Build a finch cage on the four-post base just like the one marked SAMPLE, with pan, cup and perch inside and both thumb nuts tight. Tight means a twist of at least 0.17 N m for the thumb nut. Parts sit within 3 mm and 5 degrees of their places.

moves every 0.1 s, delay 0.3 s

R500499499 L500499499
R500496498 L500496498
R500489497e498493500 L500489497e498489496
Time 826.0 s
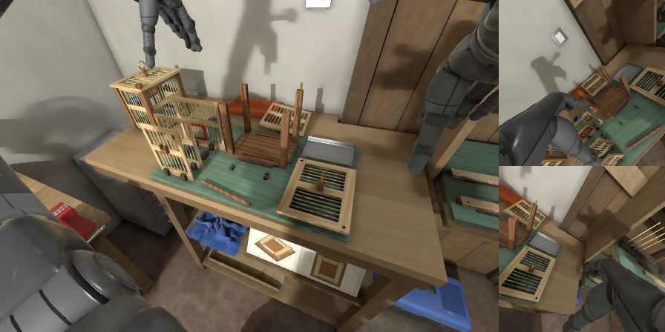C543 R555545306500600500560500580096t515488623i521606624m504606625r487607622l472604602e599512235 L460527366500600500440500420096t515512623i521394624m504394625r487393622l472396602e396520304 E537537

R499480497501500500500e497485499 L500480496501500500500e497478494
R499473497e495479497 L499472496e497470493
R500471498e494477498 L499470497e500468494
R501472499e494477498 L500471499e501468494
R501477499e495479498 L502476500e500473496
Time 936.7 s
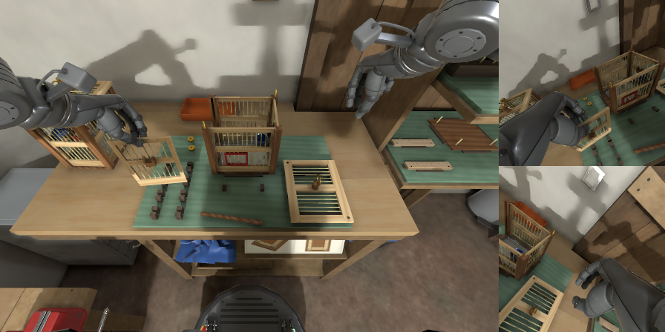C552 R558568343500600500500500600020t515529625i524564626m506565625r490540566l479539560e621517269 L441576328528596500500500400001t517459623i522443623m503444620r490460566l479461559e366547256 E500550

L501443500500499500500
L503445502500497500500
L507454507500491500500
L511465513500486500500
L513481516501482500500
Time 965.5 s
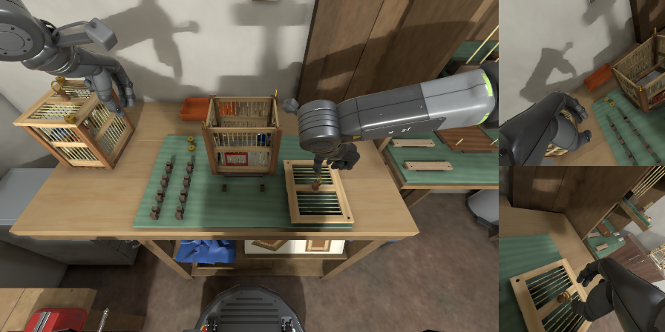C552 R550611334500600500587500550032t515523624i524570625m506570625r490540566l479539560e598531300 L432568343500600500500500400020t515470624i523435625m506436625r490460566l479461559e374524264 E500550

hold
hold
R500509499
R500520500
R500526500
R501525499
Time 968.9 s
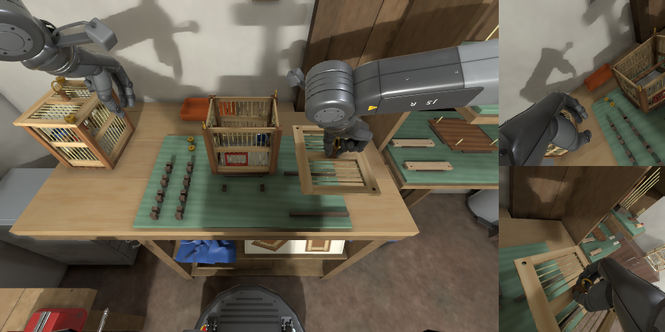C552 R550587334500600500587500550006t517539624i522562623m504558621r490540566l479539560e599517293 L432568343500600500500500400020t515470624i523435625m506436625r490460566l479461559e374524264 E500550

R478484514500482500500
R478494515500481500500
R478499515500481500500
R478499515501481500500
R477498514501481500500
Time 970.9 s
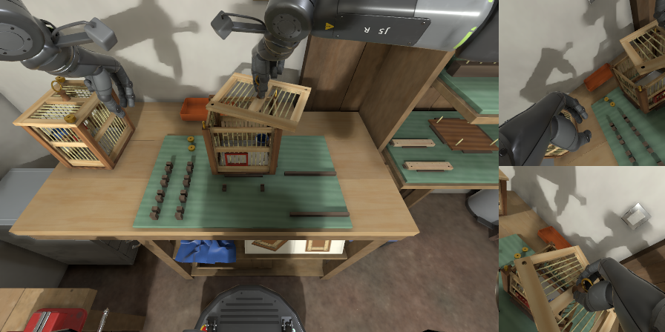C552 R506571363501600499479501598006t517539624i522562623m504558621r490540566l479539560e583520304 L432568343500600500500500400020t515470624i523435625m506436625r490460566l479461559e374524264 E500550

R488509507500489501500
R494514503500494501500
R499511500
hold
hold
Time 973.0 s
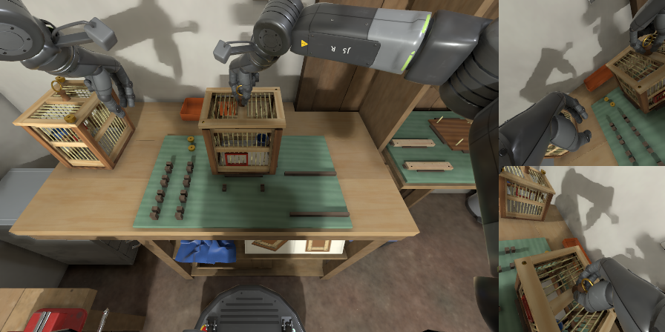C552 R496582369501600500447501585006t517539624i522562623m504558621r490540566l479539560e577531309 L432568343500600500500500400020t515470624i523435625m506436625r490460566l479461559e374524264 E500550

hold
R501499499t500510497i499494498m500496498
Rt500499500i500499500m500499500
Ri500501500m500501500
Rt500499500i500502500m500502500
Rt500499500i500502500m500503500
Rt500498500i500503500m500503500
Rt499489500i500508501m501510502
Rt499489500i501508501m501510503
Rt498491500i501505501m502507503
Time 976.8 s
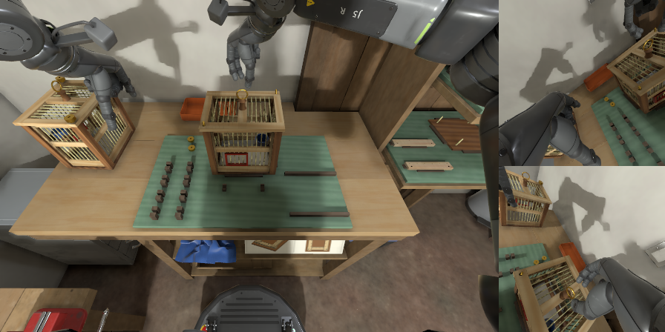C552 R496567369501600500447501585030t515524625i524569625m506569625r490540566l479539560e576525308 L432568343500600500500500400070t515512623i515398625m506456575r490460566l479461559e374524264 E500550

R542494482500510501500 L510537529501509500500t500487500e510505522
R548499479500512500500 L510539530501510500500t500488500i500510500
R548499478500513500500e539494477 L510540531501510500500t500487500i500512500
R547499478500512500500e537496476 L509540531501510500500t500487500i500512500
R547498478500512500500e536497474 L508540531501511500500t500489500i500511500
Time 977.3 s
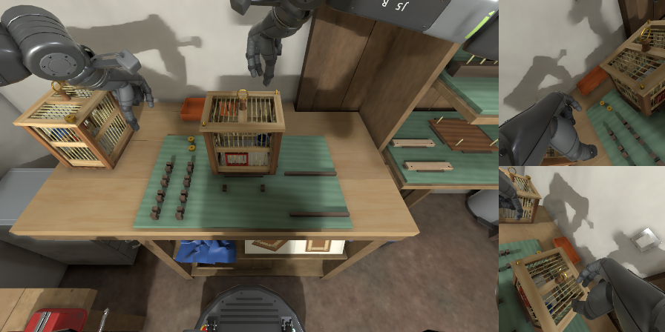C552 R509562364501600500458500591030t515524625i524569625m506569625r490540566l479539560e586522303 L435583354500600499488499401047t515495624i515410625m506456575r490460566l479461559e377526271 E500550

R548499479500512500500 L509540531501511500500t500499500i500503500m500500499r500500499
R548499479499512500500 L509540531501510500500t501494499i501508499m500500497r500499498l500500498
R548500479499512500500 L509540531501510500500t500499500i500503500m501500500r500499500l500500501
R547499479500512500500 L509539531501510499500t500498500i500504500m500500501l500500501
R544500480500511500500 L509538531501510499500t500492499i500510499m500500499r500500499l500500499
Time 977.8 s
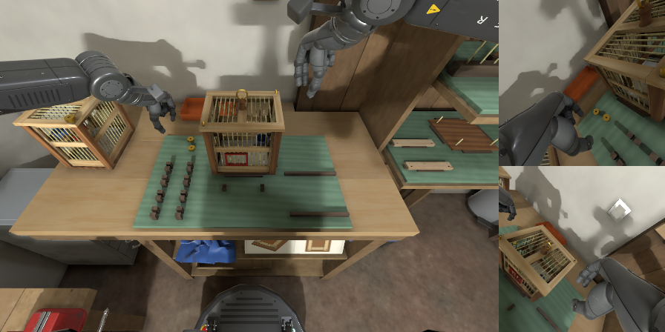C552 R536562352500600500481500598030t515524625i524569625m506569625r490540566l479539560e609521287 L440606372499600499467499406025t515481624i515426625m506456573r490460565l479461559e387536289 E500550

R538503482499510500500 L508535528501509500500t500499500i500499500m500500501r500501500l501500500
R524509488499506500500 L506527522501507500500t500502500m500500501l501500500e522526516
R512512494500503499500 L504519515501505500500r500500501l500500501e517519511
R503509497 L501509508e509509505
hold
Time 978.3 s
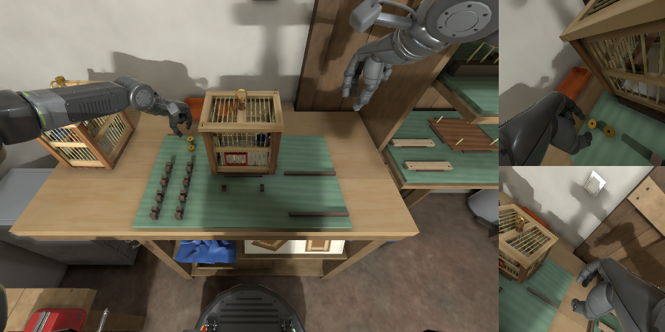C552 R556564343499600500499500600030t515524625i524569625m506569625r490540566l479539560e621526275 L443624386500600499453499412017t515475624i516431625m506457574r490460565l479461559e396549299 E500550

hold
hold
L500499499
hold
L501499500
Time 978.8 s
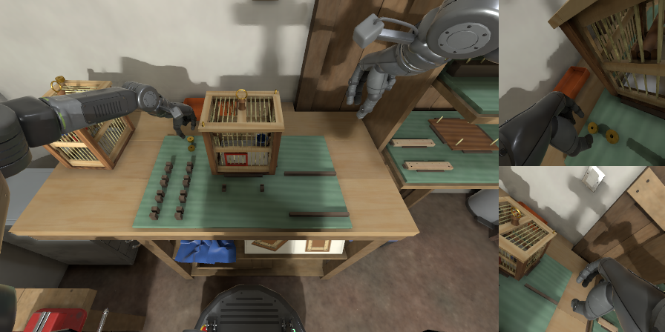C552 R558567342500600500500500600030t515524625i524569625m506569625r490540566l479539560e623528273 L444628389500600500450500413022t515479624i515427625m506457574r490460566l478461560e401554302 E500550

R499500500
hold
hold
hold
L500509499
L500518499
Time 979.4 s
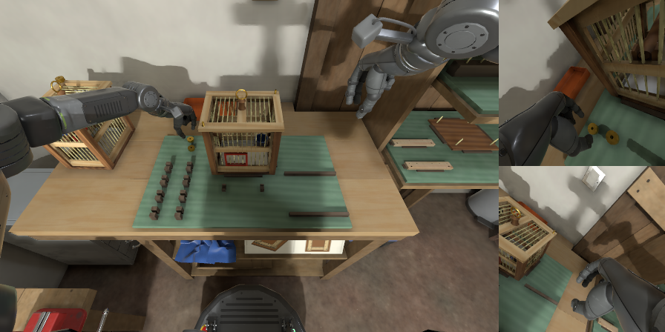C552 R557567343500600500500500600030t515524625i524569625m506569625r490540566l479539560e623528273 L444628390500600500450500413022t515479624i515427625m506457574r490460566l478461560e401554302 E500550

L500522498500501500500
L500517499
L499510499
R500498498
hold
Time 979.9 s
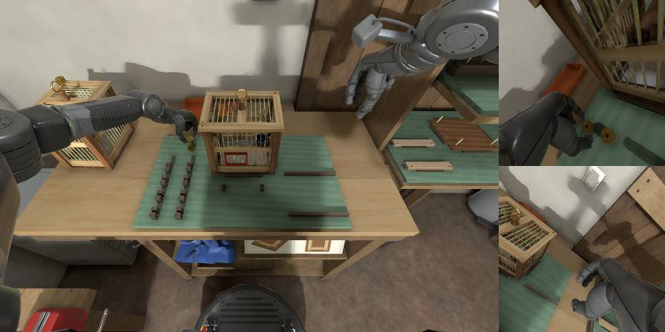C552 R557567343500600500500500600030t515524625i524569625m506569625r490540566l479539560e623528273 L444635389499600500450499414022t515479624i515427625m506457574r490460566l478461560e402558303 E500550

hold
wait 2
Lt500495500i500505500
hold
Li500505500
Lt500496500i500505500
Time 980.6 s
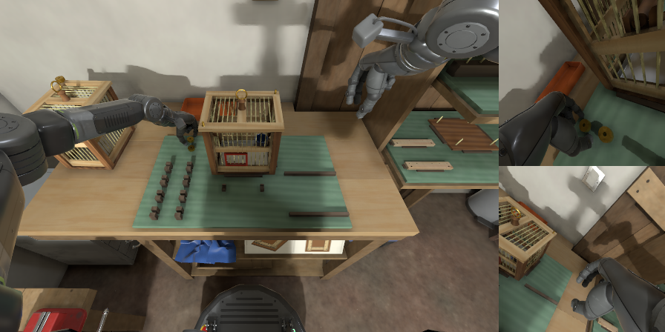C552 R557567343500600500500500600030t515524625i524569625m506569625r490540566l479539560e623528273 L444637390500600500450500414022t515479624i515427625m506457574r490460566l478461560e403560303 E500550

Li500505500
Lt500497500i500505500
Lt500496500i499500500
Lt500498500i500504499
Lt500494498i501508497m500500498r500500498l501500498
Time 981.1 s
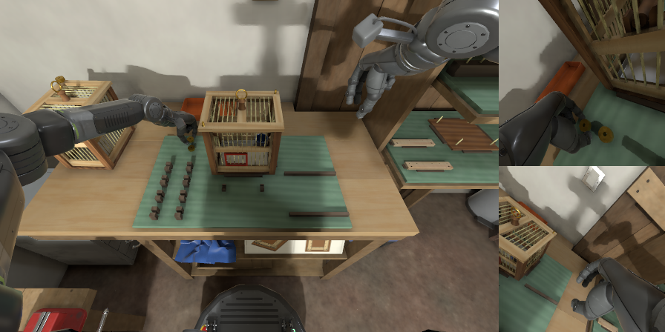C552 R557567343500600500500500600030t515524625i524569625m506569625r490540566l479539560e623528273 L444637390500600500450500414012t515473624i516435626m506457574r490460566l478461560e403560303 E500550

L500499499t501490497i502513496m500500497r500500497
Li502511497m500500497r500500497l501500497
Lt501489497m500500497r500500497
Lm500500497r500500497l501500497
Lm500500497r500500497
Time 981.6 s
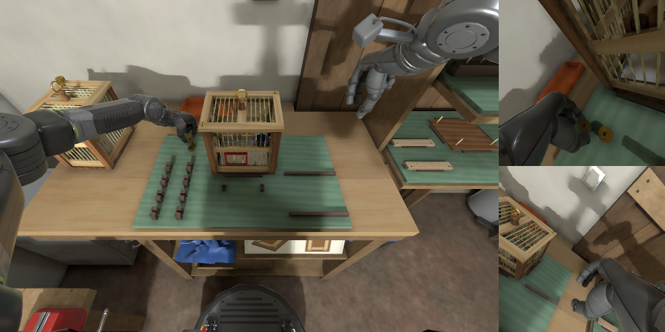C552 R557567343500600500500500600030t515524625i524569625m506569625r490540566l479539560e623528273 L444637390500600500450500414010t515472624i515437625m506456573r490460564l479461558e403560303 E500550

hold
Lm500500497r500499497l500500498
L500496499
L500484499m500500497r500499497l500499498
L499469499
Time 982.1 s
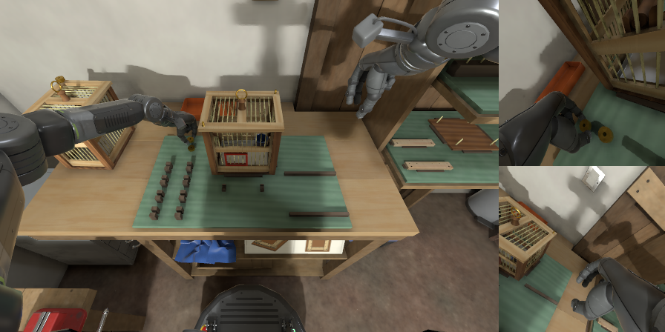C552 R557567343500600500500500600030t515524625i524569625m506569625r490540566l479539560e623528273 L444637390500600500450500414010t515471624i516437625m507456568r490460560l479461555e403560303 E500550

L500455499m500499497r500499498l500499499e493474497
L500446499e493470496
L500442499e494470495
L500442499r499498499l500499499e496472495
L500441499e498473496
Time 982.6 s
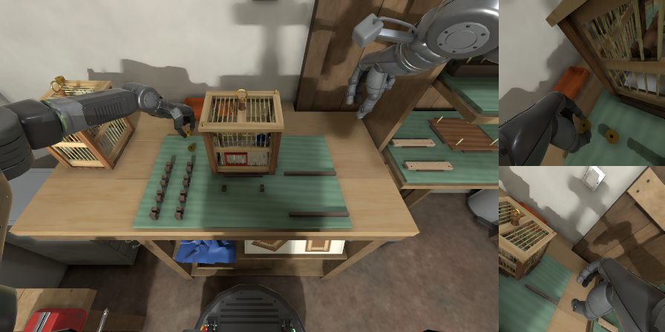C552 R557567343500600500500500600030t515524625i524569625m506569625r490540566l479539560e623528273 L444626390500600500450500414010t515471624i516437625m507456564r490459557l479460552e401553302 E500550

L500442499e500475496
L506443498500499500500e504476499
L514447498e509477501
L529457498500497500500e517477505
L543471499500496500500e525479509
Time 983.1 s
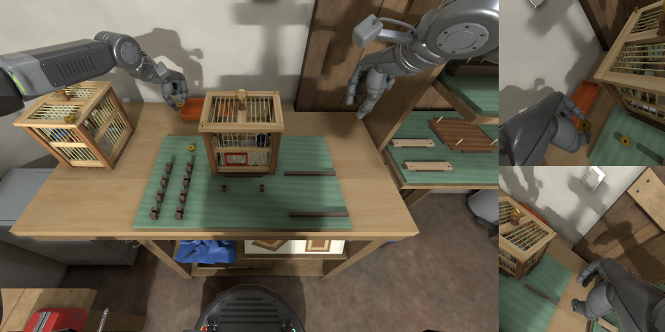C552 R557567343500600500500500600030t515524625i524569625m506569625r490540566l479539560e623528273 L444596390500600500450500414010t515471624i516437625m507455563r490457556l478459551e398539299 E500550

L553486498500495500500e531484513
L556494498500494500500e534487513
L558498498500494500500e538490513
L557499498500494500500e541491512
L556499498500495500500e544493511
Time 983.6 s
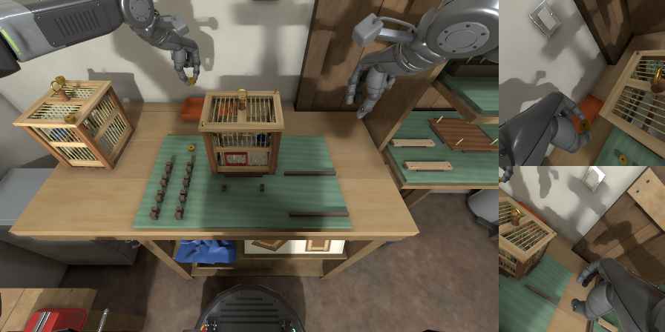C552 R557567343500600500500500600030t515524625i524569625m506569625r490540566l479539560e623528273 L461578389500600500455500411010t515471624i516437625m507455563r490457556l478459551e408527302 E500550

L556498498501495500500e546494509
L557499498501494500500e549499508
L556499498501494500500e551502506
L553499498500495499500e551505504
L548499498500495499500e548509502
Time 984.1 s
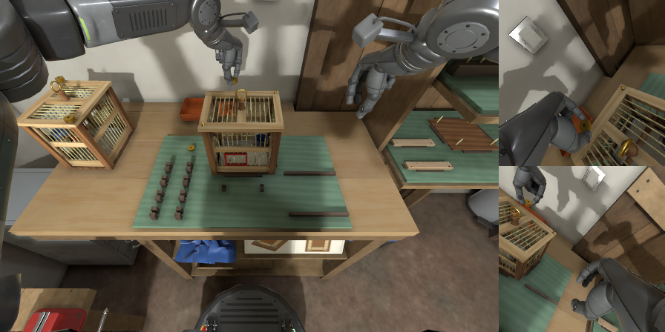C552 R557567343500600500500500600030t515524625i524569625m506569625r490540566l479539560e623527273 L491577389499600500464499407010t515471624i516437625m507455563r490457556l478459551e429523308 E500550

L534503498e533514502
L519508498501498500500e519516504
L506505499
hold
hold
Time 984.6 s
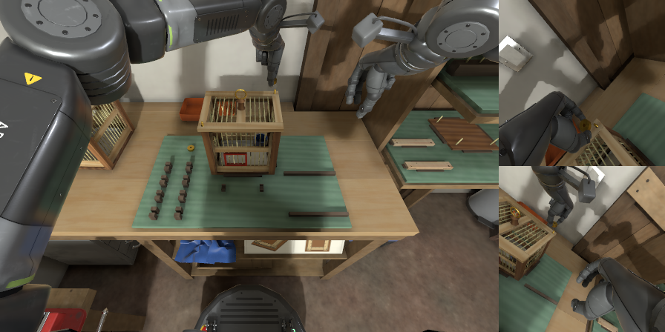C552 R557567343500600500500500600030t515524625i524569625m506569625r490540566l479539560e622527273 L517578388500600499473499404010t515471624i516437625m507455563r490457556l478459551e453526310 E500550

hold
L499499499
R499499499
L498499499
hold
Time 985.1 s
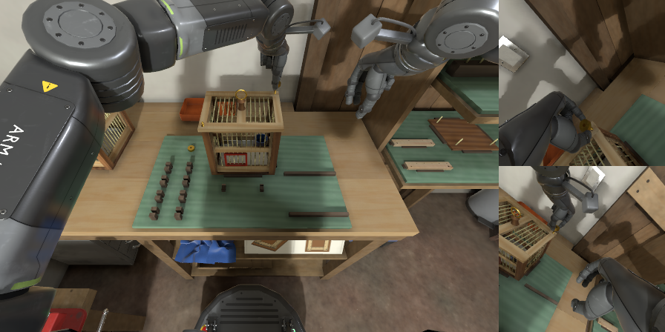C552 R557567343500600500500500600030t515524625i524569625m506569625r490540566l479539560e622527273 L519580388500600500474500403010t515471624i516437625m507455563r490457556l478459551e454529310 E500550

hold
L498499498
hold
hold
L499500499
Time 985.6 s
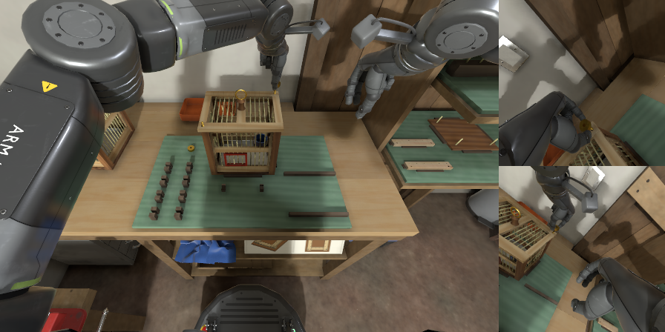C552 R557567343500600500500500600030t515524625i524569625m506569625r490540566l479539560e622527273 L519580389500600500474500404010t515471624i516437625m507455563r490457556l478459551e454529310 E500550

L499502498501500499500e497505502
L498503498502500498500e492507503
L498502499502500498500e492507502
L498500499
hold
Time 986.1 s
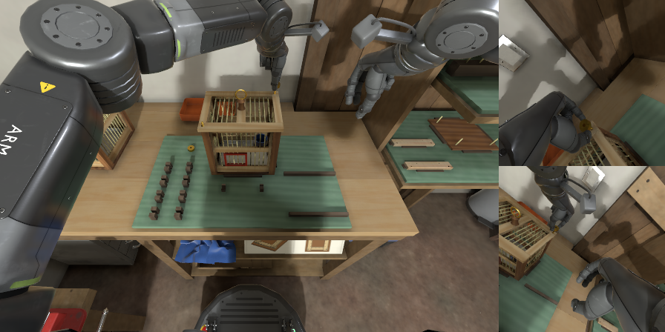C552 R557567343500600500500500600030t515524625i524569625m506569625r490540566l479539560e622527273 L519581388501600501474501404010t515471624i516437625m507455563r490457556l478459551e453529311 E500550

hold
hold
hold
L499501499501500499500
L499503499502500499500
L499505499
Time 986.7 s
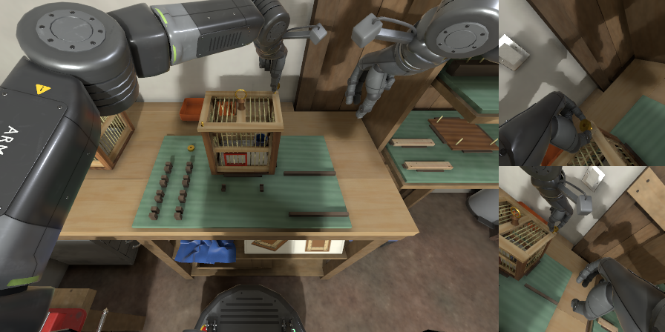C552 R557567343500600500500500600030t515524625i524569625m506569625r490540566l479539560e622527273 L519582388502600503474503404010t515471624i516437625m507455563r490457556l478459551e451531311 E500550

L499505499
L499503499
hold
hold
hold
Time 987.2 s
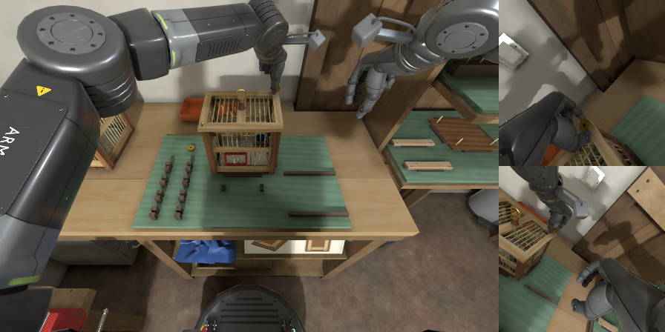C552 R557567343500600500500500600030t515524625i524569625m506569625r490540566l479539560e622527273 L519584389502600504474505404010t515471624i516437625m507455563r490457556l478459551e450531312 E500550

hold
Lt501494498i501506498m500500501r500500501l500500501
Lt500504500i500496500m500500502r500501502l500501502
Lt500505500i500495500m500500503r500501502
Li499496500m500500503r500501502l501501502
Lt501502500r500500502
Lm500500502l501500502
Lt502499500i500502500r500500501
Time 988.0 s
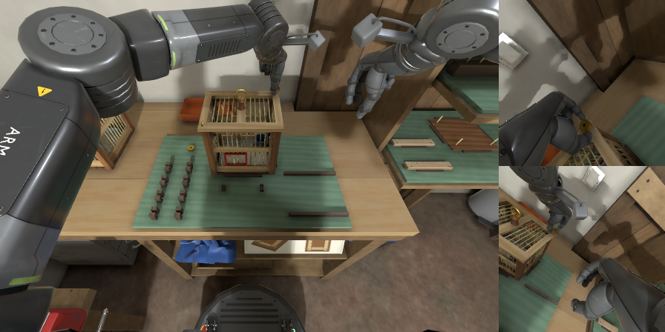C552 R557567343500600500500500600030t515524625i524569625m506569625r490540566l479539560e622527273 L519584389503600504474505404016t515475624i516433625m507455565r490458558l478459553e450532312 E500550

Lt501494499i500506499m500500502r500500501
Lt501487498i501513498r500500501
Lt500484497i502515497
Lt497487497i502514497l500500501
Lt497487497i503513496r500500501
Lt497486497i504514496m500500501
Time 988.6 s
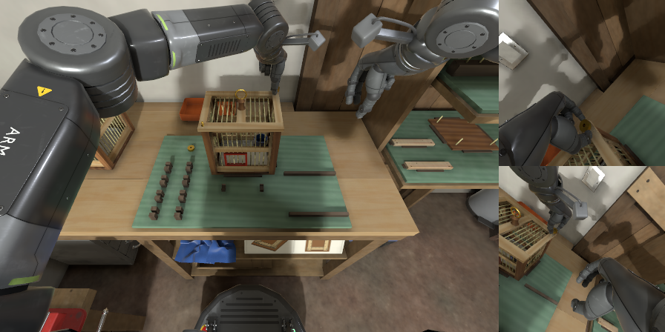C552 R557567343500600500500500600030t515524625i524569625m506569625r490540566l479539560e622527273 L519584389503600504474505404011t517472623i515436625m507456568r490458560l479460555e450532312 E500550

Lt497485496
Lt497484496i504514495
Lt497483496i503515495
Lt498483497i502516496
Lt500483497i500515496
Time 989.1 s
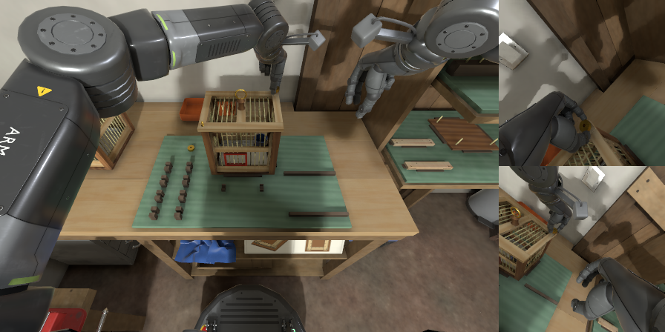C552 R557567343500600500500500600030t515524625i524569625m506569625r490540566l479539560e622527273 L519584389503600504474505404009t512471624i519437626m507456569r490458561l478460556e450531312 E500550

Lt502483497i499515495
Lt497497500i504502500
Lt495500500i505498500
Lt496502500i504497500
Lt501504500i499495500
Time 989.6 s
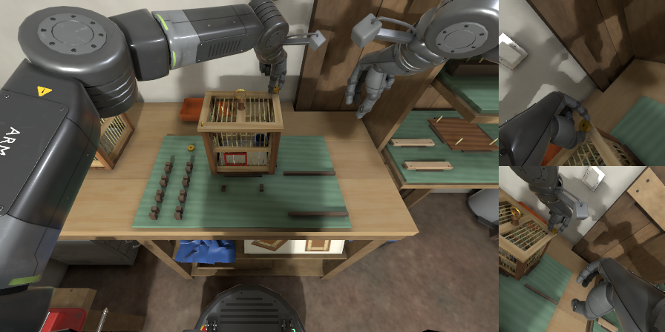C552 R557567343500600500500500600030t515524625i524569625m506569625r490540566l479539560e622527274 L519584389503600504474505404002t503466624i528443625m507456569r490458561l478460556e450532312 E500550

Lt508507500i492493500
Lt514508500i486492500
Lt514506500i486495500
Lt510499499i492502499
Lt504491498i498510498
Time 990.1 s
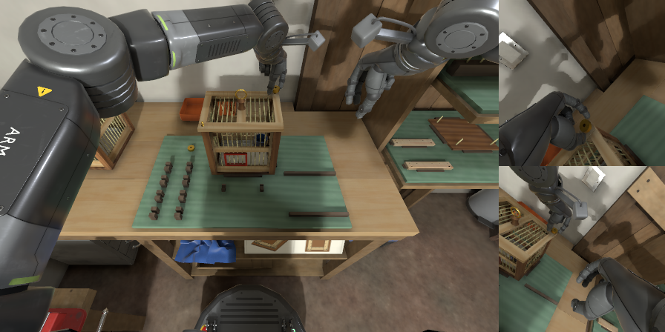C552 R557567343500600500500500600030t515524625i524569625m506569625r490540566l479539560e622527273 L519584389503600504474505404011t505472624i526435626m507456569r490458561l478460556e450532312 E500550

Lt502485497i502515497
Lt498486497i502514497
hold
Lt497487497i503513496
Lt497486496i504514495
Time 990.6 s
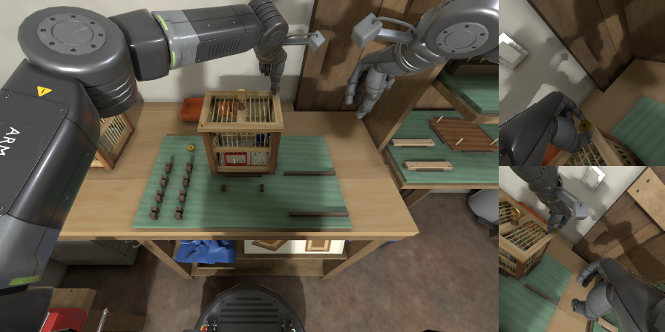C552 R557567343500600500500500600030t515524625i524569625m506569625r490540566l479539560e622527273 L519584389503600504474505404010t516471624i516437625m507456569r490458561l478460556e450532312 E500550

Lt497485496
Lt497484496i503515495
Lt498483497i503515496
Lt499482497
Li500515496
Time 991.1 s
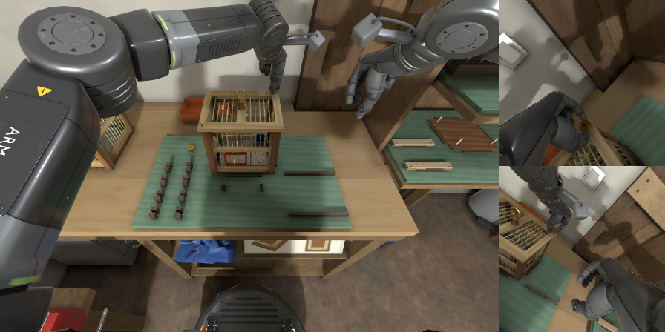C552 R557567343500600500500500600030t515524625i524569625m506569625r490540566l479539560e622527273 L519584389503600504474505404009t511471624i520438625m507456569r490458561l478460556e450532312 E500550

Lt497496500i504503500
L498500500t496499500i505500500
Lt495501500i504498500
Lt498503500i501496500
Lt505506500i495493500
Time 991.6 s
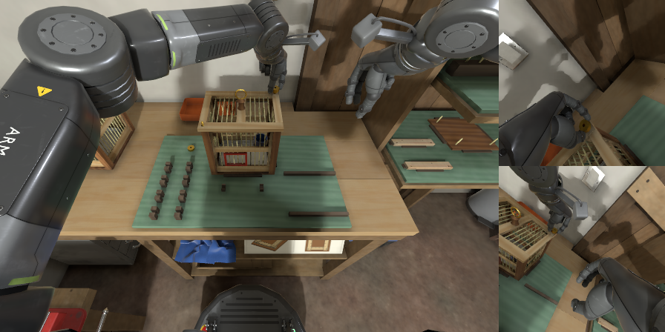C552 R557567343500600500500500600030t515524625i524569625m506569625r490540566l479539560e622527273 L519584389503600504474505404003t502467624i529442626m507456569r490458561l478460556e450532312 E500550

Lt513508500i489492500
Lt516506500i485494500
Lt512502499i490499499
Lt506494498i496507498
Lt502487497i500513497
